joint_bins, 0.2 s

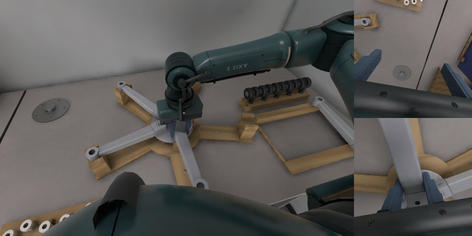R joints 93 34 -102 114 -92 79 -100, 390 -102 123, 1 0 -100, 1 100 0, 35. L joints -10 129 26 93 129 -99 18, 386 389 424, 0 0 -100, 0 100 0, 110. Torso joints 402. Base. Head -15 49. Camera 105 -20 527, 63 -17 -76, -26 -97 0

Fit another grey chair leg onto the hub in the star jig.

127 128 128 128 126 127 127 56 128 128 128 128 128 128 128 255 128 128 128 128 128 128
